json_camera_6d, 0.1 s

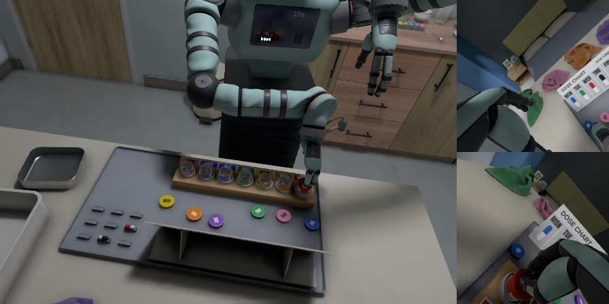R 209 77 858, -7 72 69, -14 68 -72, 0, tips 14 35 101, 17 46 102, 4 48 102. L 277 -151 653, -7 71 70, 0 -70 71, 81, tips 13 10 103, 18 -89 104, 3 -90 105. Base. Camera 721, 7 -71 -70
{"right": {"position": [0.209, 0.077, 0.858], "rotation": [0.987, 0.148, -0.056, -0.143, 0.682, -0.718], "gripper": 0.000, "thumb": [0.014, 0.035, 0.101], "index": [0.017, 0.046, 0.102], "middle": [0.004, 0.048, 0.102]}, "left": {"position": [0.277, -0.151, 0.653], "rotation": [-0.997, -0.050, -0.054, -0.004, -0.703, 0.711], "gripper": 0.081, "thumb": [0.013, 0.010, 0.103], "index": [0.018, -0.089, 0.104], "middle": [0.003, -0.090, 0.105]}, "base": [0.000, 0.000, 0.000]}

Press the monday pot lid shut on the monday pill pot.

{"right": {"position": [0.208, 0.085, 0.868], "rotation": [0.987, 0.152, -0.051, -0.143, 0.690, -0.710], "gripper": 0.013, "thumb": [0.013, 0.028, 0.104], "index": [0.017, 0.052, 0.105], "middle": [0.004, 0.053, 0.105]}, "left": {"position": [0.278, -0.150, 0.652], "rotation": [-0.997, -0.049, -0.054, -0.003, -0.704, 0.710], "gripper": 0.081, "thumb": [0.013, 0.010, 0.103], "index": [0.018, -0.089, 0.104], "middle": [0.003, -0.090, 0.105]}, "base": [0.000, 0.000, 0.000]}
